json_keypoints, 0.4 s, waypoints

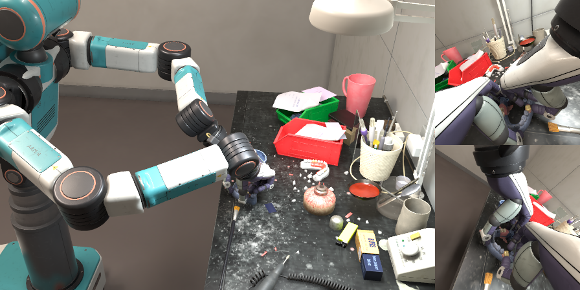R 676 -152 16, 0 0 -100, 38 92 0, 2, tips 17 32 104, 18 63 105, 6 36 86, -9 31 78, -19 32 70. L 665 -111 21, 16 -30 -94, -88 -48 0, 73, tips 15 -5 122, 21 -92 122, 4 -94 123, -12 -87 119, -28 -87 105. Camera 692 -1035 735, -9 84 -54, 99 11 0
{"right": {"points": [675.5, -152.4, 135.8, 671.4, -162.4, 15.8, 679.9, -141.8, 15.8], "thumb": [17.5, 32.3, 103.6], "index": [18.2, 63.1, 104.6], "middle": [6.3, 36.0, 86.0], "ring": [-8.8, 31.1, 77.6], "little": [-18.6, 32.3, 69.6]}, "left": {"points": [645.2, -75.3, 133.6, 623.9, -133.3, 20.7, 705.7, -88.6, 20.8], "thumb": [15.1, -4.7, 122.1], "index": [20.7, -91.6, 122.3], "middle": [3.9, -94.3, 122.6], "ring": [-12.3, -87.1, 119.0], "little": [-28.2, -87.3, 104.9]}}

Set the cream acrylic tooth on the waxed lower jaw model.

{"right": {"points": [675.5, -152.9, 153.3, 670.8, -164.3, 33.3, 680.5, -140.9, 33.3], "thumb": [17.4, 30.3, 103.6], "index": [18.0, 63.5, 104.6], "middle": [6.3, 36.1, 86.2], "ring": [-8.8, 30.9, 75.5], "little": [-18.3, 32.6, 70.2]}, "left": {"points": [645.2, -75.3, 133.4, 630.4, -129.8, 20.5, 699.4, -92.1, 20.6], "thumb": [15.0, -6.7, 122.1], "index": [20.7, -92.1, 121.8], "middle": [3.9, -92.3, 122.6], "ring": [-12.3, -86.9, 119.0], "little": [-28.1, -87.3, 105.2]}}
